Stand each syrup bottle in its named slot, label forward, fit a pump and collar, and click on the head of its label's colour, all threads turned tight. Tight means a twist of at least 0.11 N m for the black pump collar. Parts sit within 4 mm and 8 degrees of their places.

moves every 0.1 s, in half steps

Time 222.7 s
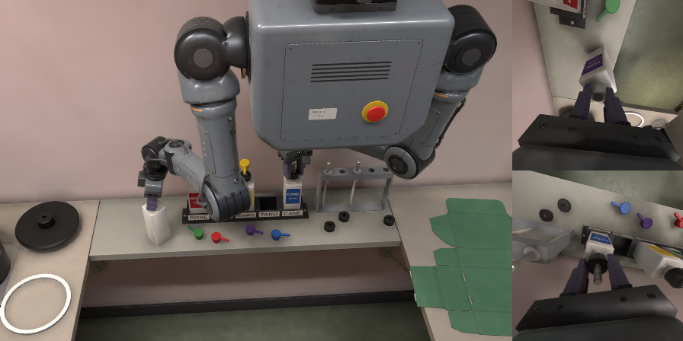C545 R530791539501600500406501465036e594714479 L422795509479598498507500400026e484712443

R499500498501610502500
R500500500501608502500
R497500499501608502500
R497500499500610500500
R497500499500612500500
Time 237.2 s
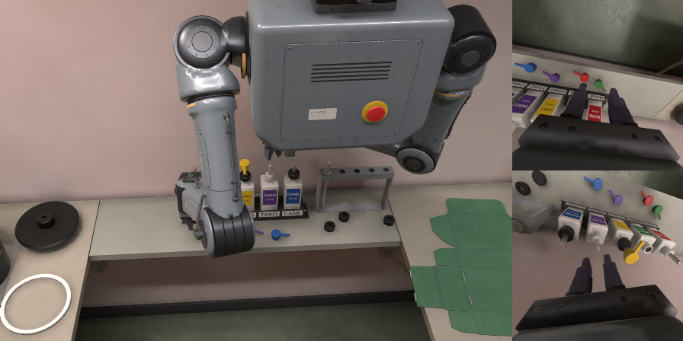C545 R513767536487596523412500453024e601713483 L460793488499598520400501493040e487694404

hold
hold
B500497500
B501489500
B503477499
B505466499
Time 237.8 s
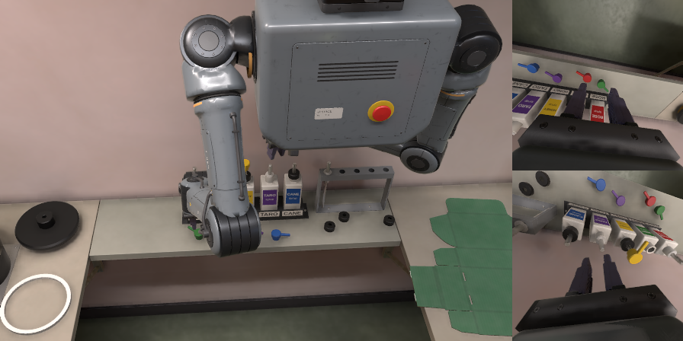C545 R517767537487596523412499453024e605713484 L464793489499598520400500493040e491694405

B506456498
B507448498
B507442498
B508438498
B508436498
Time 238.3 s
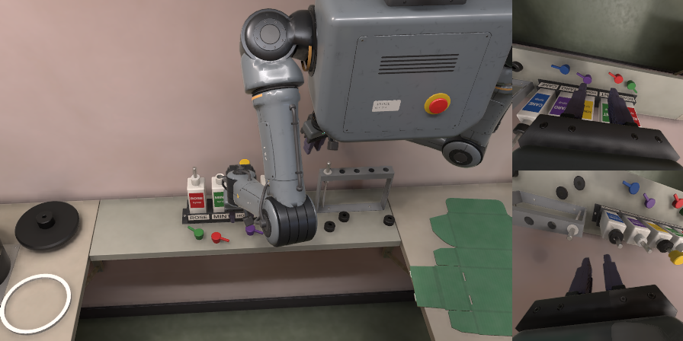C545 R547767544488596523411500454024e634713490 L494793496499598520400501494040e520694411

B508437498
B508440498
B507445498
B506451498
B505460499
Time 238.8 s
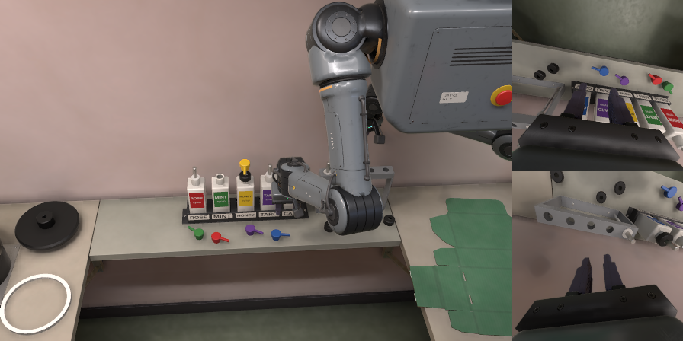C545 R579767551488596523411500454024e666713496 L526793503499598520400501494040e551694418

B504471499
B503482499
B501493500
hold
hold
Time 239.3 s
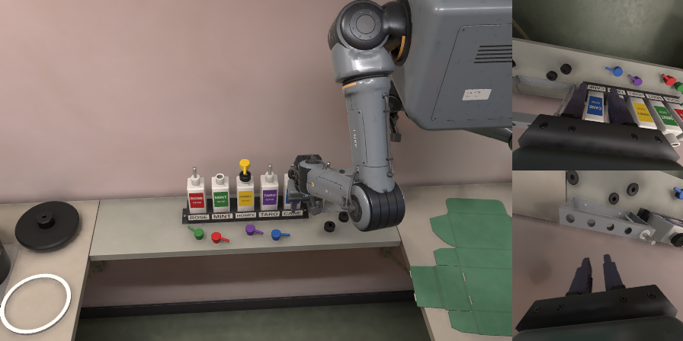C545 R588767553488596523411499454024e675713498 L535793505499598520400500494040e560694420

hold
hold
hold
hold
L477512501496490499509
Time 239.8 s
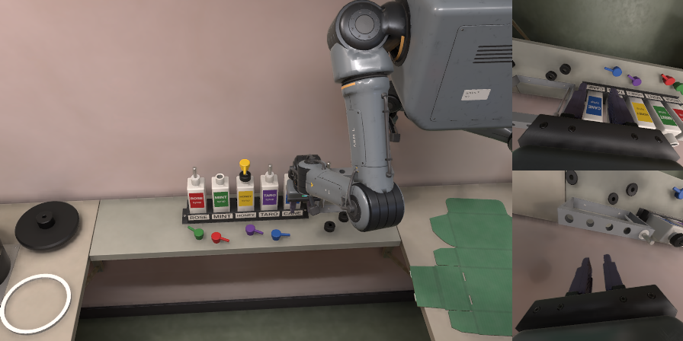C545 R588767552488596523411500454024e675713498 L534794505499598520400501494040e560694420

L457530503489480499500
L448556508487476498500
L446578508485472498500
L452590513484470496500
L462590518484472496500
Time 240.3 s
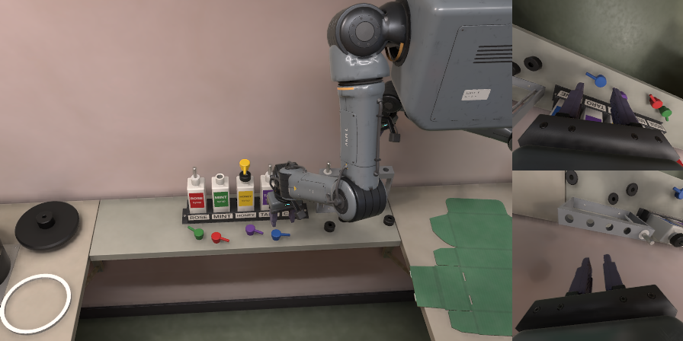C545 R588767552488596523411500454024e675713498 L520813507499600506405501469049e555705436

L475578520487476498500
L484562517491472497500
L493534511495442497500
L499510504497418499500
L504502499500442500500
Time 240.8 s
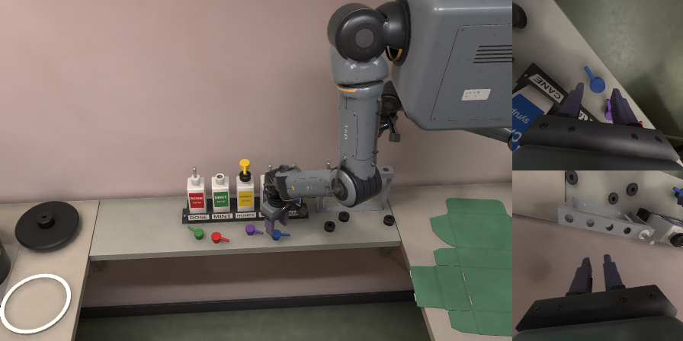C545 R588767553488596523411500454024e675713498 L518824511501600500431501427049e557711453

L501500497500478500500
L497498499
hold
hold
hold
L497500499
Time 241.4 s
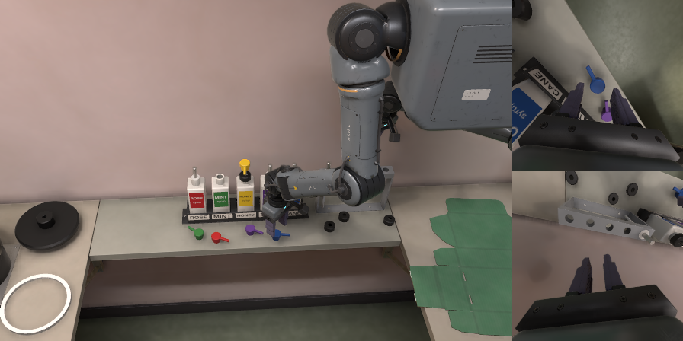C545 R588767552488596523411500454024e675713498 L518824511501600500435500424049e559711454

hold
L498500501
hold
hold
hold
L500528500501502502500
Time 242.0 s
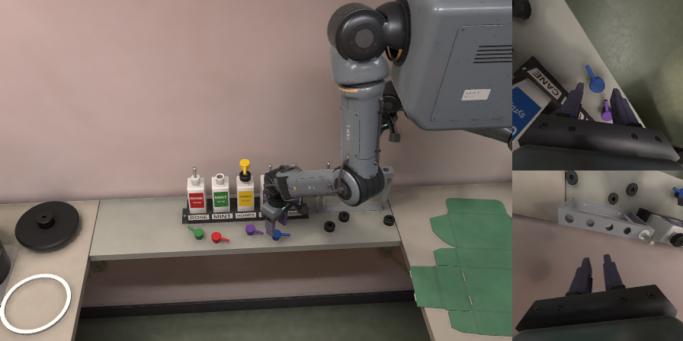C545 R588767552488596523411500454024e675713498 L517825511500600500434500424049e559711454

L502554499
L502550499
L500532500
L500516500
L500506500
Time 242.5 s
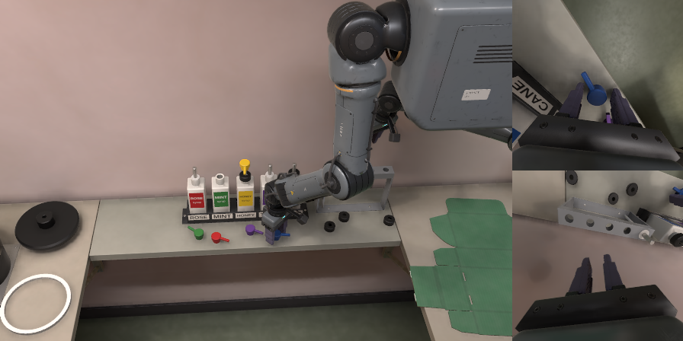C545 R588767553488596523411500454024e675713498 L517834510500600500434500425049e554713460

hold
L500500500498500501460
L500498500498500501460
L500500500500500500460
hold
